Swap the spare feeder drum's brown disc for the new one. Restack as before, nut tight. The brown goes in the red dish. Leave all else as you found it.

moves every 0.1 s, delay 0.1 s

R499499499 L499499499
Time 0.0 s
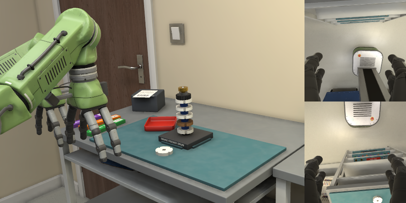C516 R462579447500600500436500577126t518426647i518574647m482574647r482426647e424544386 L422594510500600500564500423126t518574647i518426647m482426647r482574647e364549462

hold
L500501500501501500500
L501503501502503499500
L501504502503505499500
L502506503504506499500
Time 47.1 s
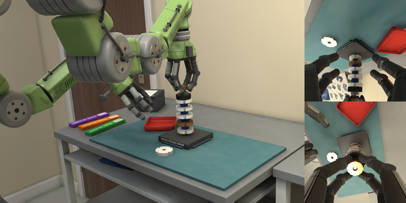C516 R520573543500600500586500551012t519486647i518514647m482511648r482487647e490535476 L489589543562579499501500600066t518541646i518459646m482459646r482541646e398567493

Rt500508497i500487496m500491496r500510496
Rt500510496i500485495m500490495r500512495
R499499498500496500500
R499499498500477500500m500491496
R499498498500456500500i500487494
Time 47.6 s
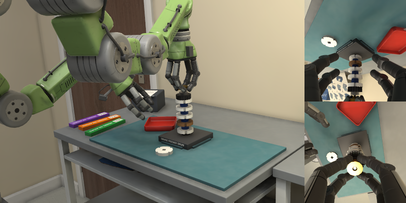C516 R520573543500600500583500556006t519489646i518511647m482509646r482491646e490534476 L489589543562579499501500600066t518541646i518459646m482459646r482541646e398567493

R500498498500445500500t499508497i500486494m500490496r500510496
R500498499500443500500t499509497i500484493m500488495r500512495
R500498498500442500500t499510496i500483492m500487494r500513494
R499498498501442500500
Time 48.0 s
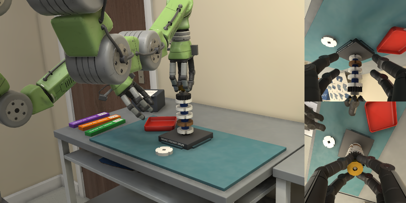C516 R520573543500600500530500596005t519490646i518511647m482508646r482491646e490532476 L489589543562579499501500600066t518541646i518459646m482459646r482541646e398567493

R500498498501442500500
R500498498500442500500e500485498 Le501501501
R500498498500442500500
R499498498500443500500
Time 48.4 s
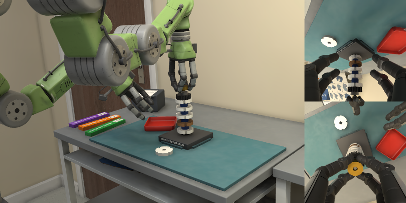C516 R520573544500600500440500580003t519491646i518510646m482508646r482491646e489526474 L489589543562579499501500600066t518541646i518459646m482459646r482541646e398567493

R500498498500443500500
R500498498500442500500
R500498497500442500500
R500498497501442499500e500496500
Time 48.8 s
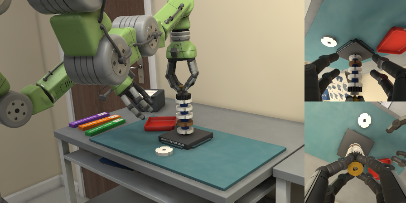C516 R520573544499600499402499520003t519491646i518510646m482508646r482491645e489523474 L489589543562579499501500600066t518541646i518459646m482459646r482541646e399567493

R500498498501442500500e500500500
R500498497500442500500e501501501
R501498498500442500500
R501498498500442500500e501498500
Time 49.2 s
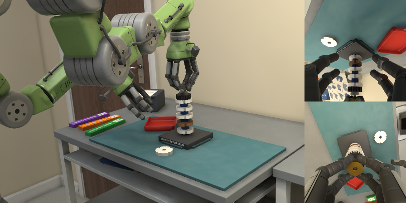C516 R520573544500600500426500432003t519491646i518510646m482508646r482491646e489521474 L489589543562579499501500600066t518541646i518459646m482459646r482541646e399567493

R501498498500443500500e501502501 Le500498500
R501498498501443500500
R501498498501442500500e500499499
R501498498501442500500e500500500
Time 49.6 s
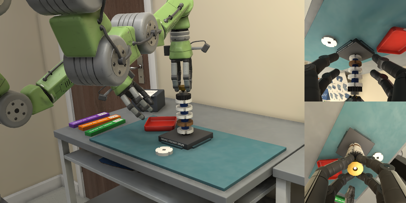C516 R520573543500600500500500400003t519491646i518510646m482508646r482491646e489521473 L489589543562579499501500600066t518541646i518459646m482459646r482541646e399567493

R500498498500442500500e501500500
R500499499500442500500i501484493m501488494r501513494e501499501
R500499499500442500500i501484493m501488494r501513494e500500501
R500499498500446500500i501484492m501488494r501513494e501501500
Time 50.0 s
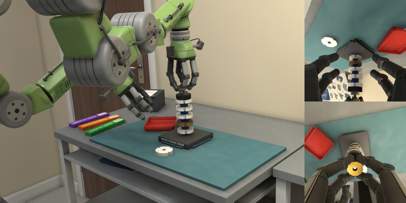C516 R520572543500600500567500426003t519491646i518510646m482508645r482491646e489521474 L489589543562579499501500600066t518541646i518459646m482459646r482541646e399567493

R500498498500465500500i501484492m501488494r501513494
R500497499t498509495i501485493m501488494r501513494
Ri501485493m501489494r501513494
Ri502485493m502489494r502513494
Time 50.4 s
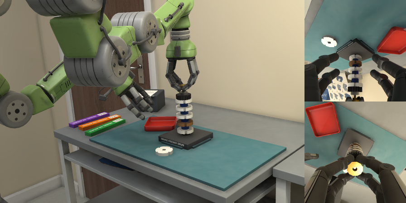C516 R520572543500600500595500469003t519491646i518510646m482508645r482491646e489521474 L489589543562579499501500600066t518541646i518459646m482459646r482541646e399567493

Ri502485493m502489495r502513494
Ri502485493m502488495r502513494
R499497498i502485493m502488495r502512494
R499490498i502485493m502488495r502512495
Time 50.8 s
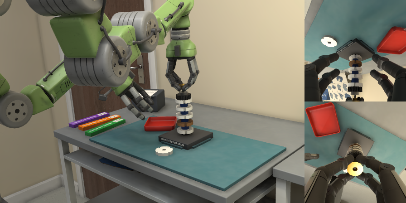C516 R520572543500600500595500469003t519490645i518510646m482508645r482491645e489521474 L489589543562579499501500600066t518541646i518459646m482459646r482541646e399567493

R499483497501501500500i502485493m502488495r502512495
R500483490501505500500i502485493m502488494r502512495
R500489480500510500500i502485493m502488494r502512494
R500498468499517500500i502485493m502488494r502512494
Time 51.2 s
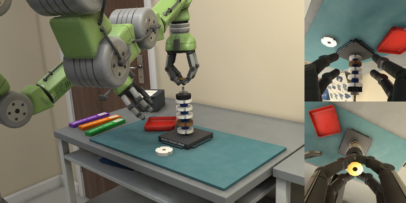C516 R520566541500600501593500464003t519491645i518510646m482508645r482491645e488519472 L489589543562579499501500600066t518541646i518459646m482459646r482541646e399567493

R501506459499523500500i502485493m502488495r502513495
R502518458499526500500i502485493m502488495r502512495
R501529462499527500500i502485493m502488495r502512495
R501537466499527500500i502485493m502488494r502513494
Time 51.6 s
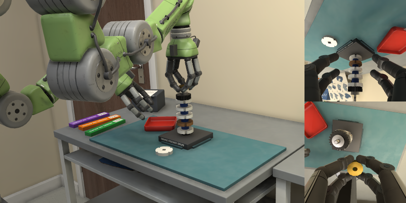C516 R520571526500600501577500436003t519490645i518510646m482508646r482491646e485525460 L489589543562579499501500600066t518541646i518459646m482459646r482541646e399567493

R501539468499527500500i502485493m502488494r502513494
R500540469499527500500i502485493m502488494r502513494
R500541469500527500500i502485493m502488494r502513494
R500541469500527500500i502485493m502488494r502513494
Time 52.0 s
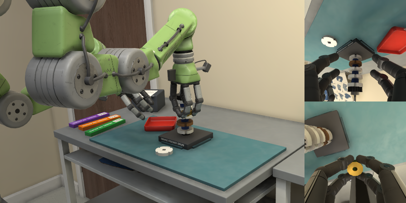C516 R520589511500600500542500409003t519490645i518510646m482508645r482491646e480542446 L489589543562579499501500600066t518541646i518459646m482459646r482541646e399567493

R500540469499527500500i502485493m502488494r502513494
R500538471499526500500i502485493m502488495r502513494
R500535474500523500500i502485493m502488495r502513494
R500531483500515500500i502485493m502488494r502513494
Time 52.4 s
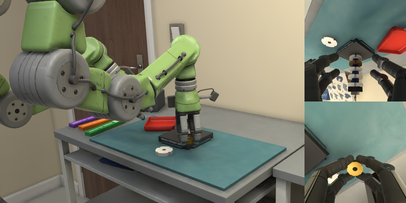C516 R519606499500600500506500400003t519491645i518510646m482508646r482491646e476553436 L489589543562579499501500600066t518541646i518459646m482459646r482541646e399567493

R500526491500507500500i502485493m502488494r502512494
R499518497i502485493m502488494r502512494
R499512499500501499500i502485493m502488494r502512494
Ri502485493m502488495r502512495
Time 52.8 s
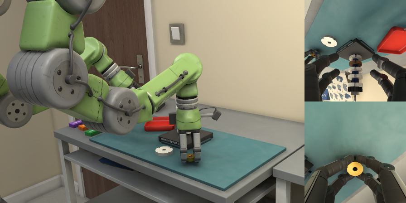C516 R520614497500600499500499400003t519491645i518510646m482508645r482491645e475556435 L489589543562579499501500600066t518541646i518459646m482459646r482541646e399567493

Ri502485493m502488495r502512495
Ri502485494m502488495r502512495
Ri503485493m503488494r503513494
Ri503485493m503488494r503513494
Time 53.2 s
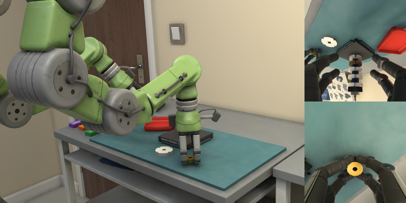C516 R519615497501600499499499400003t519490645i518510646m482508646r482491645e475557434 L489589543562579499501500600066t518541646i518459646m482459646r482541646e399567493

Ri503485493m503488494r503513494
Ri503485493m503488494r503513494
R500500500i503485493m503488494r503513494
Ri503485493m503488494r503513494
Ri503485493m503489494r503513494
Ri503485493m503489494r503513494
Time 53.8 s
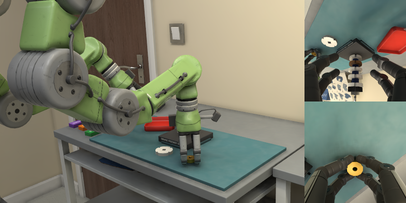C516 R520615497501600499499499400003t519490645i518510646m482508645r482491645e475557435 L489589543562579499501500600066t518541646i518459646m482459646r482541646e399567493

Ri503485494m503488495r503513495
Rt499505498i501492497m501494498r501506498
Rt500499500i500499500m500499500r500500501
R499500499i500501500m500501500r500499500
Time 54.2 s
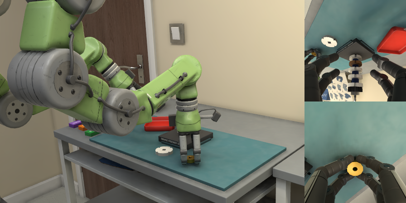C516 R520615497501600499499499400004t519490646i518510646m482509646r482491646e475557435 L489589543562579499501500600066t518541646i518459646m482459646r482541646e399567493

Rt500499500i500502500r500498500
R499495499501499501500t500498500i500502500m500502500r500498500
R499485499t500497500i500503500m500502500r500497500
R500473502t499491500i500509500m500511500r500490500
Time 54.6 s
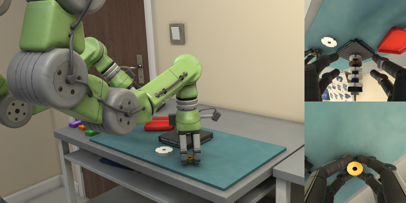C516 R519613497500600500500500400010t520487646i518513647m482511646r482488646e475556434 L489589543562579499501500600066t518541646i518459646m482459646r482541646e399567493

R499467507t499483500i500517500m500519500r500482500
R499462515t499481500i500520500m500522500r500479500
R499458522t500484500i500517500m500518500r500483500
R499455527t500492500m500510500r500490500
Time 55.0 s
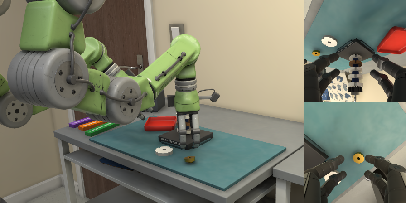C516 R520599502500600501500501400046t519468646i518530647m482530646r482470646e477551437 L489589543562579499501500600066t518541646i518459646m482459646r482541646e399567493

R498454529i500504500
R498455529
R498454529
R499457532
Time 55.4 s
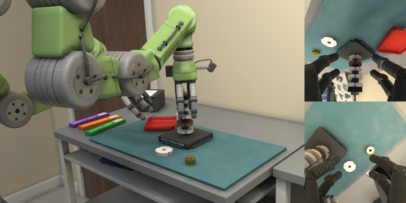C516 R520581514500600500500500400057t519463646i518537647m482537646r482463646e482540448 L489589543562579499501500600066t518541646i518459646m482459646r482541646e399567493

R498462537
R498473542e509473538
R498485547e509478538
R499494543501501499500e507487536 Le501499501
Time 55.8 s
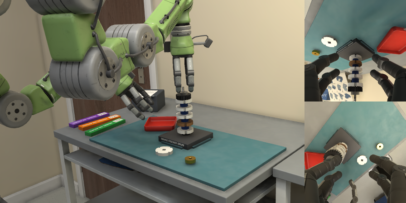C516 R520566533500600499500499400057t519463646i518537647m482537646r482463646e487525467 L489589543562579500501500600066t518541646i518459646m482459646r482541646e399567493

R498498534
R499499520
R499500507
hold
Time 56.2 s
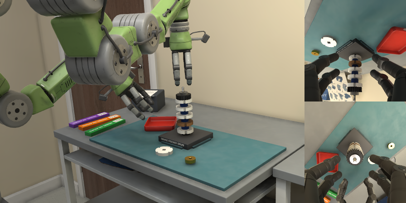C516 R520566544500600499499499400057t519463646i518537647m482537646r482463646e489522475 L489589543562579499501500600066t518541646i518459646m482459646r482541646e399567493

hold
hold
hold
hold
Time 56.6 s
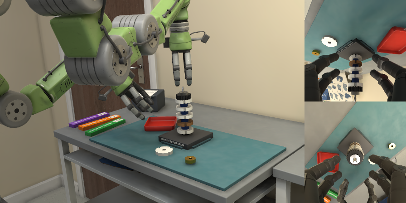C516 R520566543500600500499500400057t519463646i518537647m482537646r482463646e489523475 L489589543562579499501500600066t518541646i518459646m482459646r482541646e399567493

R500500499
R500500499
hold
hold
hold
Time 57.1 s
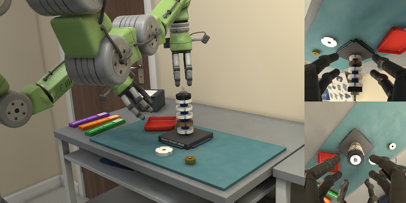C516 R520566544500600500499500400057t519463646i518537647m482537646r482463646e489523475 L489589543562579499501500600066t518541646i518459646m482459646r482541646e399567493

R499509498
R499520498500500501500
R499532498
R500538498
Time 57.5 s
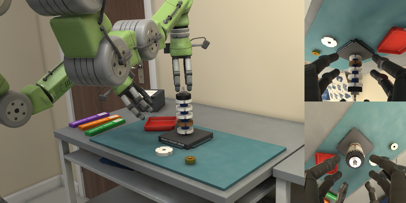C516 R520572543500600500499500400057t519463646i518537647m482537646r482463646e489526475 L489589543562579499501500600066t518541646i518459646m482459646r482541646e399567493

R500542498
R500540499
R499532499
R499523498
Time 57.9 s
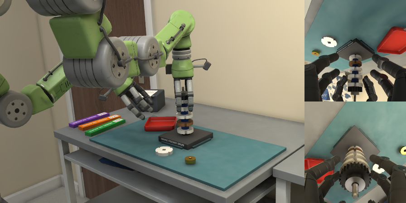C516 R520589543499600500499500400057t519463646i518537647m482537646r482463646e489535474 L489589543562579499501500600066t518541646i518459646m482459646r482541646e399567493

R499514498
R500510498
R500505499
hold
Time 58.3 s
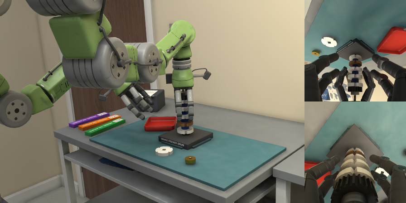C516 R520595543500600500499500400057t519463646i518537647m482537646r482463646e488539473 L489589543562579499501500600066t518541646i518459646m482459646r482541646e399567493

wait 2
Rt500505500i500495500m500495500r500505500
hold
Rt500505500i500495500r500505500
Rt500504500i500495500m500495500r500505500
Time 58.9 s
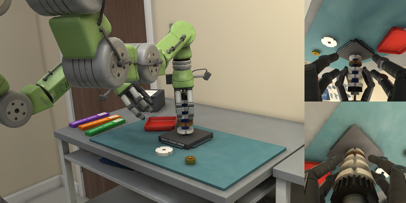C516 R520595543500600500499500400048t519468646i518532647m482533646r482467646e488539473 L489589543562579499501500600066t518541646i518459646m482459646r482541646e399567493

Rt500504500i500495500r500505500
Rt500504500i500495500m500495500r500505500
Rt500504500i500495500m500496500r500505500
Rt500499500i500499500m500496500r500500501
Rt500503499i500494498m500495499r500505499
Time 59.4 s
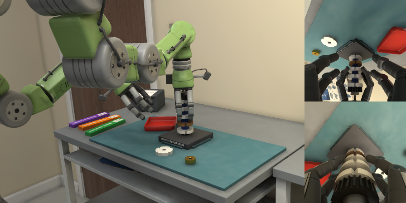C516 R520595543500600500499500400041t519472647i518528647m482528646r482472647e488539473 L489589543562579499501500600066t518541646i518459646m482459646r482541646e399567493

Rt500510497i500484495m500486496r500515495
Rt500518495i500476492m500478493r500525491
Rt500518495i500475492m500477492r500525491
R500494499
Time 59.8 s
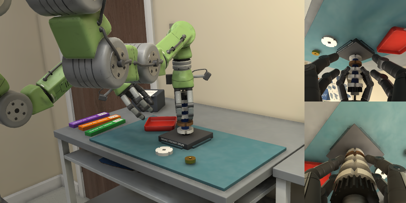C516 R520595543500600500499500400037t519473646i518526646m482526646r482474646e488539473 L489589543562579499501500600066t518541646i518459646m482459646r482541646e399567493

R500486499
R500477499
R500468499
R499464498
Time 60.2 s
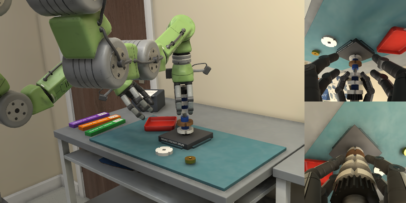C516 R520587543500600500499500400037t519474646i518526646m482526646r482474646e489536473 L489589543562579499501500600066t518541646i518459646m482459646r482541646e399567493

R499463498
R499464499
R500464499499500500500
R502468498
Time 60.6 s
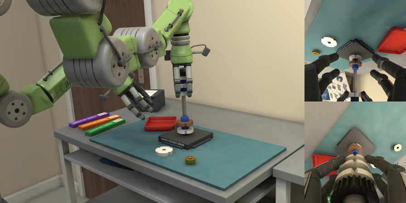C516 R520574543500600501499501400037t519474646i518526646m482525646r482474646e489530474 L489589543562579499501500600066t518541646i518459646m482459646r482541646e398567493

R505475495
R512483490 L505502499
R520490484 L516506499
R531494477 L529512500
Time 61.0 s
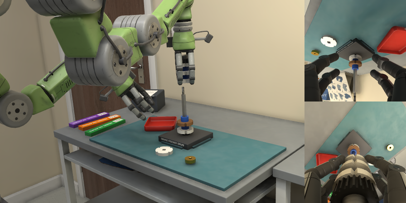C516 R523565541500600500499500400037t519474646i518526646m482525646r482474646e490523474 L490590543562579499501500600066t518541646i518459646m482459646r482541646e399567493

R539496471 L542517501
R544495468 L547519501
R545495467 L546516501
R542494468 L540510500
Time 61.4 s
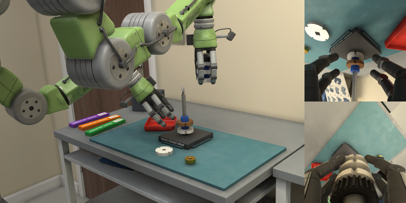C516 R539564529500600500499500400037t519474646i518526646m482525646r482474646e496522468 L508597543561579499501501600066t518541646i518459646m482459646r482541646e407567499

R537495471 L533503500
R529495477 L525500500
R520496483 L517499500
R511497489 L510499499
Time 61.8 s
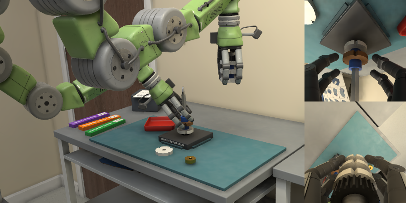C516 R554562517499600500499500400037t519474646i518526646m482525646r482474646e503520462 L521599543561579499501500600066t518541646i518459646m482459646r482541646e417566504

R504497495 L504498500
L500499500
hold
hold
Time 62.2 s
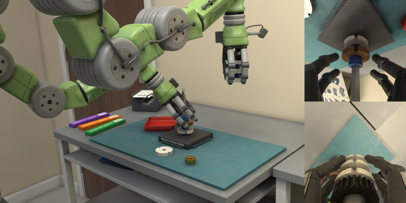C516 R556562515500600500499500400037t519474646i518526646m482525646r482474646e504519461 L523599543561579499501500600066t518541646i518459646m482459646r482541646e420565504

hold
hold
R498498499
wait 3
Lt500494500i500506500m500506500r500494500
Lt500489500i500511500m500511500r500489500
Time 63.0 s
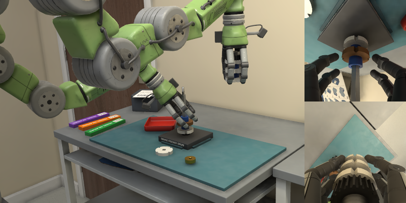C516 R556562516500600500499500400037t519474646i518526646m482525646r482474646e504519461 L523599543562579499501500600065t518541646i518459646m482459646r482541646e419565504

Lt500488500i500512500m500512500r500488500
Lt500489500i500512500m500512500r500488500
Ri501476491m501478492r501524492 Lt500498499i500503499m500502499r500498499
Ri501476491m501478492r501524492 Lt500495499i500509498m500504499r500496499
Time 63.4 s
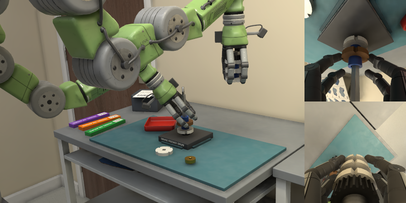C516 R556562516500600500499500400037t519474646i518526646m482525646r482474646e504519461 L523599543561579499501500600049t518532647i518467647m482473646r482527646e419565504

Ri501476491m501478492r501524492 Lt500492497i500514496m500507497r500493497
Ri501476491m501478492r501523492 Li500513497
Ri501476491m501478492r501524492 L499495499t500488498i500516497m500508498r500492498
Rt499516495i501476492m501478493r501524492 L499487499t500488498
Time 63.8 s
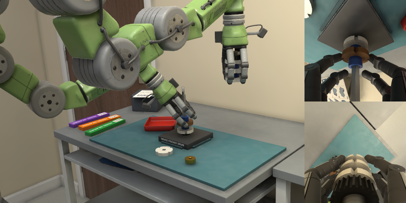C516 R556562516500600500499500400036t519474646i518526646m482525646r482474646e504519461 L523599543561579499501500600048t518532646i518468646m482479644r482521644e419565504

R498498499i501476492m501478493r501524492 L499478499
Ri501476492m501478493r501524492 L499472499
Ri501476491m501478492r501523492 L499469499
Ri501476491m501478492r501523492 L499468499
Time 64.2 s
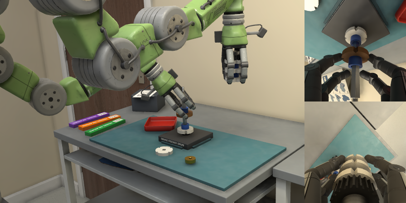C516 R556562516500600500499500400037t519474646i518526646m482526646r482474646e504519461 L523590543562579500501500600047t519531647i518468647m482483643r482517643e420563505

Ri502476491m502478492r502523492 L499468499
Ri502476491m502478492r502523492 L499468500
Ri502476491m502478492r502523492 L499467500
Ri502476491m502478492r502523492 L498467499
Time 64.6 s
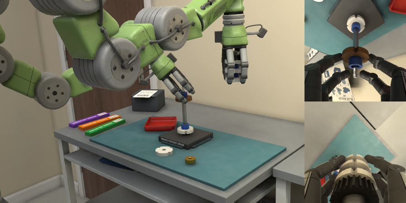C516 R556562516500600500499500400037t519474646i518526646m482525646r482474646e504519461 L523575543562579500501500600047t519531647i518468647m482483643r482517643e424558507

Ri502476491m502478492r502523492 L498470500
Ri502476491m502478492r502523492 L498473501
Ri502476491m502478492r502523492 L496480506500498500500
Ri502476491m502478492r502523492 L493489512500495500500
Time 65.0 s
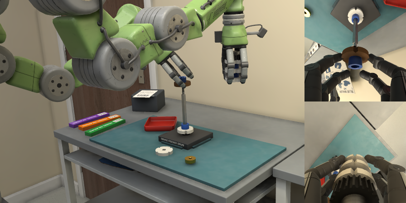C516 R556562516500600500499500400037t519474646i518526646m482525646r482474646e504519461 L522565544562579500501500600047t519531647i518468647m482483643r482517643e426555509

Ri502476491m502478492r502523492 L488500519500492500500
Ri502476491m502478492r502523492 L485509526500489500500
Ri502476491m502478492r502523492 L483519530500487500500
Ri502476491m502478492r502523492 L483527530500485500500
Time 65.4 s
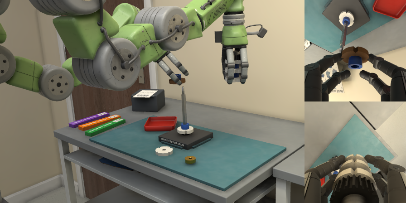C516 R556562516500600500499500400037t519474646i518526646m482525646r482474646e504519461 L517567555561579509485500599047t519531647i518468647m482483643r482517643e424556510

Ri502476491m502478492r502523492 L482534530500484500500
Ri502476491m502478492r502523492 L482537531501483500500
Ri502476491m502478492r502523492 L482538531501483500500
Ri502476491m502478492r502523492 L482537531501483500500
